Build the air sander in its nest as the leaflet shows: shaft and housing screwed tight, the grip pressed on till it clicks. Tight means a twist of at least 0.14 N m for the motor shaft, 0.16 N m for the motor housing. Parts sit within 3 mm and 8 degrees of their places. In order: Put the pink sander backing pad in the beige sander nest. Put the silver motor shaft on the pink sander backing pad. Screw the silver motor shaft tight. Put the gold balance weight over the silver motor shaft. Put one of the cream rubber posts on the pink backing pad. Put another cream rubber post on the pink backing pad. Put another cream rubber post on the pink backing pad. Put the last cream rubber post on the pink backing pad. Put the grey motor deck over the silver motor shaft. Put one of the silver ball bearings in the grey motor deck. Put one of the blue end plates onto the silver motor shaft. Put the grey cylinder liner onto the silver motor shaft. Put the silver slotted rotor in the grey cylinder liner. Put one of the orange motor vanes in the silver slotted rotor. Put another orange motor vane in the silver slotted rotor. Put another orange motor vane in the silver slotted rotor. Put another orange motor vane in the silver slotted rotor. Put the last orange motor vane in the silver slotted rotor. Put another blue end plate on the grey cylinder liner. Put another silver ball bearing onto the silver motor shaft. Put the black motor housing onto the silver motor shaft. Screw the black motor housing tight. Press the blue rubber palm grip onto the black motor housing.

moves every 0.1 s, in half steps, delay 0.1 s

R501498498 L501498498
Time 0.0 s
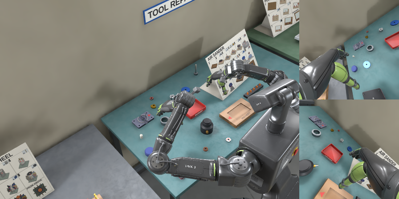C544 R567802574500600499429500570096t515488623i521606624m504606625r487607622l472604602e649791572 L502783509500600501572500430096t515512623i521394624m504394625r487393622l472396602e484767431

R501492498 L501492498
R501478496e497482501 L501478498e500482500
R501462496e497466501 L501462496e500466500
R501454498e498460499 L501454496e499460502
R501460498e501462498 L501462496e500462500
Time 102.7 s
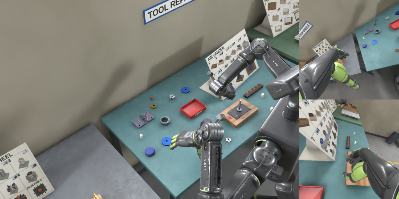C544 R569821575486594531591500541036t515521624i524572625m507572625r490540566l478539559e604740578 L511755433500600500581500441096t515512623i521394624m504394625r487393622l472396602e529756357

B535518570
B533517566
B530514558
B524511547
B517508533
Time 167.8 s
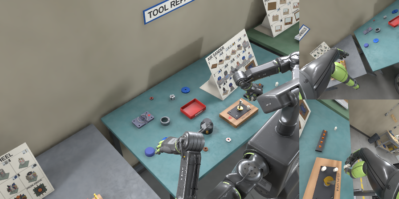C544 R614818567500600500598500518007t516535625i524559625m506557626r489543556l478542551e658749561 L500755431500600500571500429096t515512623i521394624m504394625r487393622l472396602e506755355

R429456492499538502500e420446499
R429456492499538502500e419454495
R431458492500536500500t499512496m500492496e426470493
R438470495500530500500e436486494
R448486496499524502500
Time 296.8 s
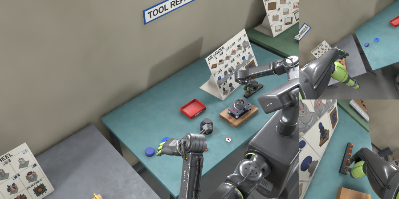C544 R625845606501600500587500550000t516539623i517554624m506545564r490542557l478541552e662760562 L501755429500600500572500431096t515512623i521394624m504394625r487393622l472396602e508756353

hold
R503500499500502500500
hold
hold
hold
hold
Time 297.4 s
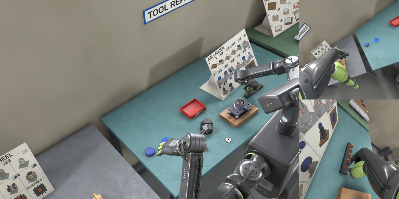C544 R624845606501600500587500549000t516539623i517554624m506545564r490542557l478541552e662761562 L501755429500600500572500431096t515512623i521394624m504394625r487393622l472396602e508756353

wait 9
Rt501503499
hold
hold
Rt501502500i500498500
Rt499500500i500500501
Rt500498500i500502500
Rt500497500i500502499
R501498498
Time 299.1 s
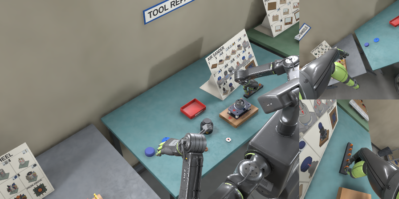C544 R625845606501600500587500549000t515538623i517555625m506545564r490542557l478541552e662761562 L501755429500600500572500431096t515512623i521394624m504394625r487393622l472396602e508756353

Rm500500501
Rt500498500i499503501m500498504r500500502l501498502
Rt500497500i499504501m500499503r500498506l501497503
Rt500497501i499504501m500498505l500499505
Rm500498504r500500504l500500504
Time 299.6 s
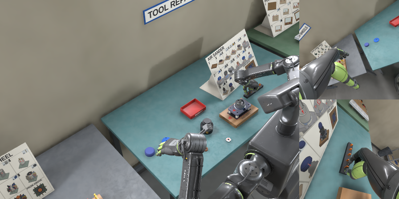C544 R624845606501600500587500549002t515534623i516559625m506543567r490540561l479539554e662761562 L501755429500600500572500431096t515512623i521394624m504394625r487393622l472396602e508756353

Rm500499504r500501503l500500502
R501490498r500500502l500500502
R501478498m500501502r500500502
R503470499502498501500l501500502
R503468499501496503500m500501502r500500501
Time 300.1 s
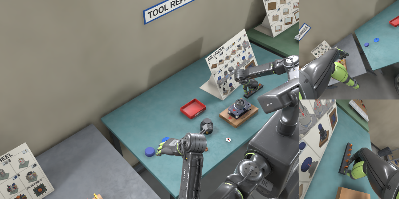C544 R624842606501600500587500549004t515533624i516561625m507542572r490541565l478539558e663759562 L501755429500600500572500431096t515512623i521394624m504394625r487393622l472396602e508756353

R503474499
hold
hold
hold
R498510499m500500501
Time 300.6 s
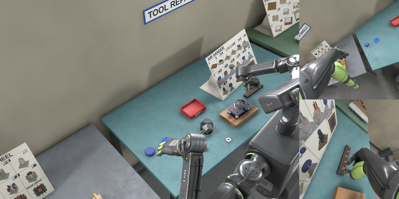C544 R625838606500600500586500550004t515533624i516561625m507543574r490541566l479539559e665758561 L501755429500600500572500431096t515512623i521394624m504394625r487393622l472396602e508756353

R496522499
R499528497
R501526498
R501514498
hold
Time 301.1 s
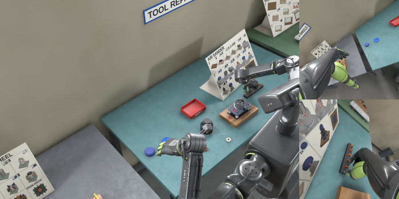C544 R624844606500600500586500550004t515533624i516561625m507543574r490541566l479539559e663760562 L501755429500600500572500431096t515512623i521394624m504394625r487393622l472396602e508756353

R501498498
hold
Rt500505500i500496500
R501498498501502498500
Rt499505500i500496500
R503498499500500500500t499505500i500496500
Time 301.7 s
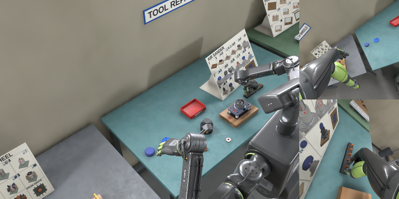C544 R624845606500600500587499550000t515537625i516557625m507543574r490541566l479539559e662761562 L501755429500600500572500431096t515512623i521394624m504394625r487393622l472396602e508756353

Rt500505500i501496500
Rt500505500i500496500
Rt500503499i500498499
Rt501507497i501494497m500500498r500500498l500500499
Rt501508497i501493497m500500497r500500497l500500497
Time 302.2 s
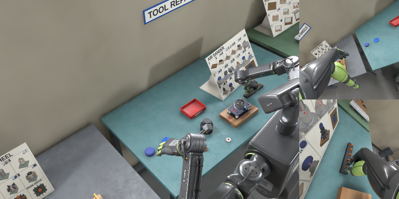C544 R624845606500600500587500550000t515540625i516555626m507543574r490541566l479539559e662761562 L501755429500600500572500431096t515512623i521394624m504394625r487393622l472396602e508756353

Ri501492498m500500497
Ri501493498m500500497r500500497l501500497
Rm500500497r500500497
Rm500500497l501501498
R501496498m500500497r500500497l500501498
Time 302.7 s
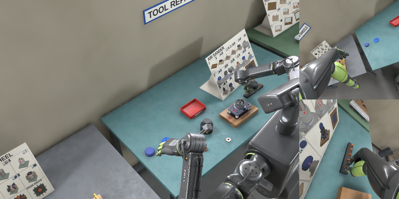C544 R624845606500600500587500550000t515541624i516554625m507543569r490540561l479539555e662761562 L501755429500600500572500431096t515512623i521394624m504394625r487393622l472396602e508756353

R501482498
R501466498500498500500m500500497r500501498l500501498
R499448496500490500500
R498434493500478500500
R492432480500460500500m500501499r500501499
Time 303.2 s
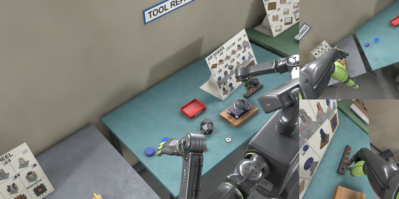C544 R624836606500600500584500554000t515541624i516554625m507543566r490541559l479541553e665759561 L501755429500600500572500431096t515512623i521394624m504394625r487393622l472396602e508756353

R486436467500446500500
R479446458500438500500
R476454453500434500500
R475462451500432500500
R474468448500430500500
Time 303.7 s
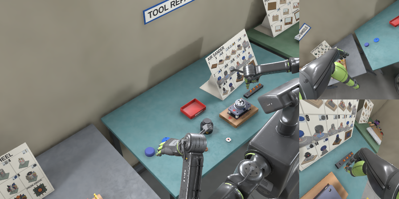C544 R619822596500600500544500590000t515541624i516554625m507544565r490542558l479541552e679756556 L501755429500600500572500431096t515512623i521394624m504394625r487393622l472396602e508756353

R473472446500430500500
R473476446498432499500
R471480443498434499500
R470484441500436500500
R471490445500444500500
